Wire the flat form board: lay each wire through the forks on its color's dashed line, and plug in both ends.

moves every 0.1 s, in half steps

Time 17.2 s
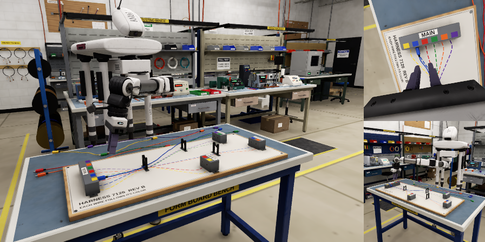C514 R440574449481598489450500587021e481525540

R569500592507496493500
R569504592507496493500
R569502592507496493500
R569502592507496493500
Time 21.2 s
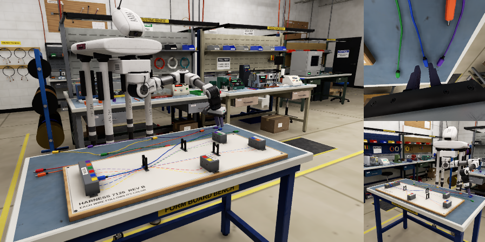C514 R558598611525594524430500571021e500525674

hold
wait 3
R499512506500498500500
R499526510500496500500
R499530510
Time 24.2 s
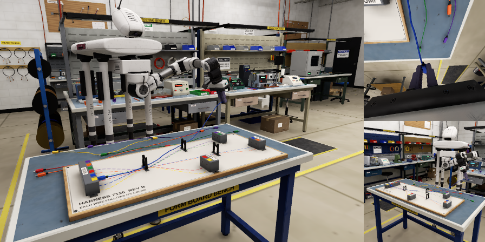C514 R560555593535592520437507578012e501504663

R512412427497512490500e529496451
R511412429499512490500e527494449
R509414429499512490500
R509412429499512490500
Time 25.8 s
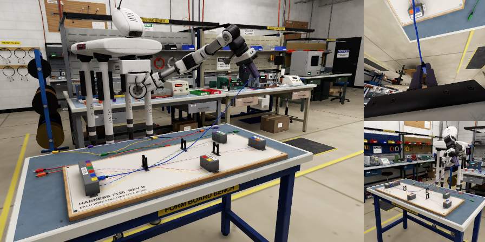C514 R590517543555583506461520590011e514500610

R583574485
R569582499
R551576511
R534562515
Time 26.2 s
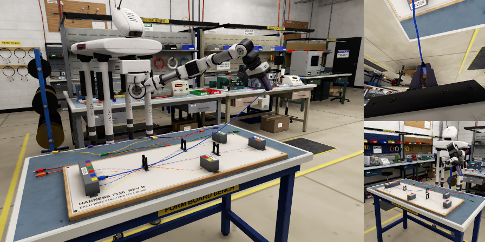C514 R606534540556583506461520590011e517509604

R519540511
R507518505
hold
R500500500
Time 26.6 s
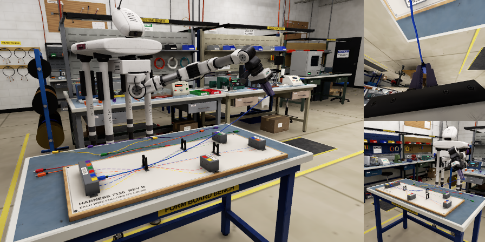C514 R609539542556583506461520590011e518511605

hold
hold
hold
hold
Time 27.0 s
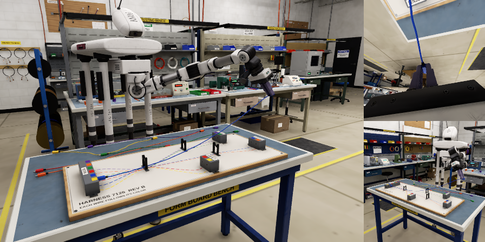C514 R609540542556583506461520590011e518512605

hold
hold
hold
R506524501
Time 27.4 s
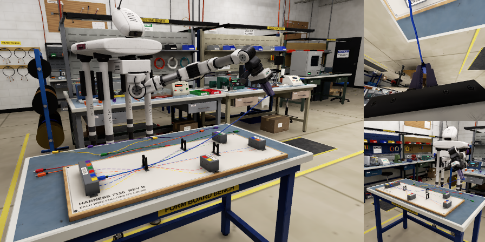C514 R609540542556583505461520590011e518512605

R514552500
R522574499
R524580499
R522582501
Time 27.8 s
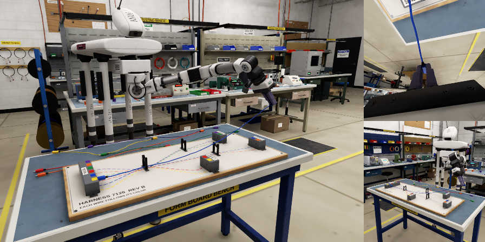C514 R613553542556583506461520590011e520518605

R520584501
R518586502
R512584502e508548503
R497578494500500502500
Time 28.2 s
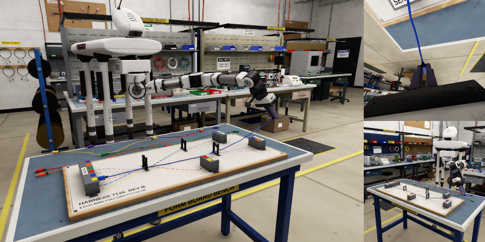C514 R616571542556583506461520590011e522527605

R478566481501500506500
R451536459505498511500
R427504442506496515500
R416486433506494517500
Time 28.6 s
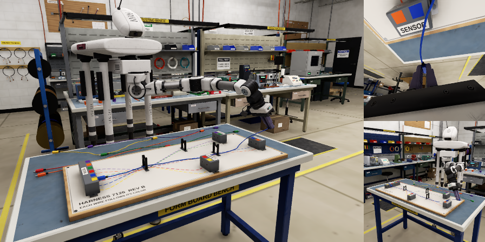C514 R609580536551585508459517590011e522530600

R414484434506494519500
R414486434506496519500
R416488435506496517500
R413496438506496517500
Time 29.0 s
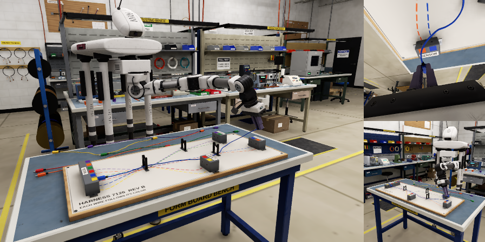C514 R589576520538591513454506589011e518528589

R412510446504496517500
R425542474503496510500
R441570504501498506500e517538526
R464578528
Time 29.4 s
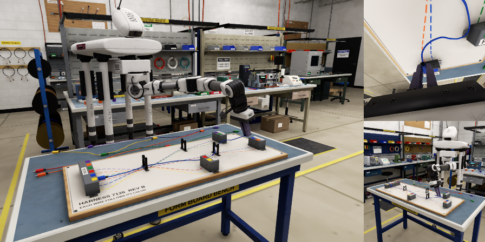C514 R573584514531594517452500587011e518531587

R485566536
R503544541
R513522536
R511508522
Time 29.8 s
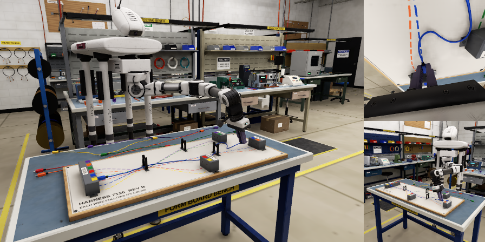C514 R572593521530594516452501587011e521536596

hold
R500500500
hold
hold
R512502498
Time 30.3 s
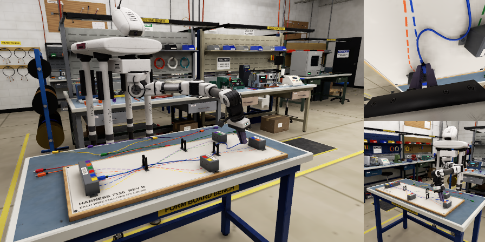C514 R574594523530594516452500588011e521536597

R523504495
R522504499
R518502504
R515500508
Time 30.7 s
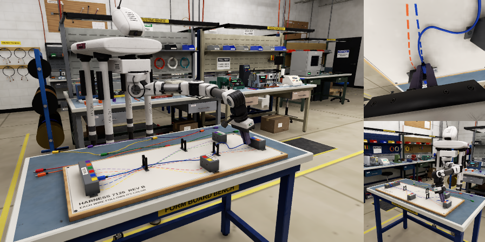C514 R578595523530594516452500588011e521536594

R513498508
R517500508
R517500508
R513500506
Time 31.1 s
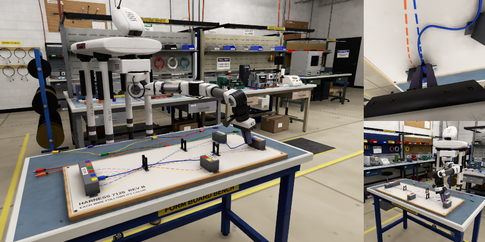C514 R579594524529594516452500587011e521536594

hold
hold
R504500501
R498500498
R496500497
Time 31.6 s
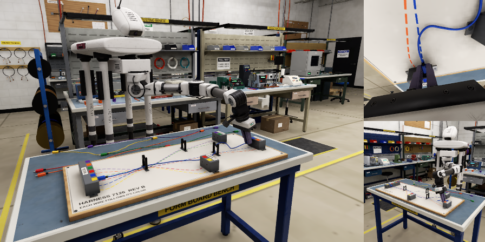C514 R579595524530594516451500587011e521536594

hold
hold
R498500500500500500510
hold
hold
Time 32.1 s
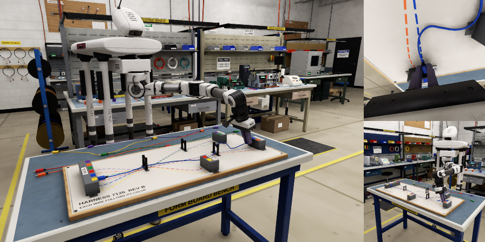C514 R579595524530594516452501588020e521536595

hold
hold
hold
R500484500
R500458500
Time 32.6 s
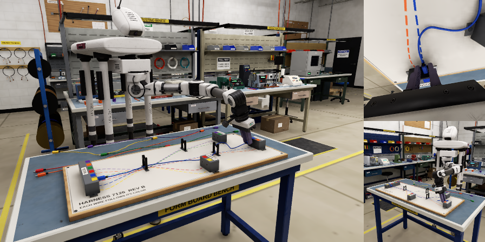C514 R579594524530594516452500588021e521536595

R494428499
R484408500500500502500
R458416499499500504500
R422444498497500508500
